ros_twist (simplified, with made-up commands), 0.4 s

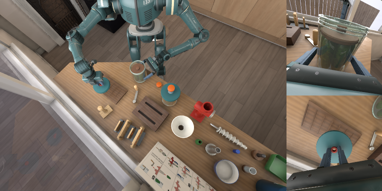R 562 -245 145, -1 0 -100, -13 99 0, 21. L 426 7 49, 53 -82 -22, -84 -55 0, 107. Base. Camera 906 170 885, -33 -15 -93, -7 99 -14

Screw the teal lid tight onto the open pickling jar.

right_twist: {linear: {x: -0.065, y: 0.141, z: 0.038}, angular: {x: 0.02, y: 0.00, z: 0.70}}
right_gripper: {position: 0.018}
left_twist: {linear: {x: 0.000, y: 0.000, z: 0.000}, angular: {x: 0.00, y: 0.00, z: 0.00}}
left_gripper: {position: 0.103}
cmd_vel: {linear: {x: 0.000, y: 0.000}, angular: {z: 0.000}}
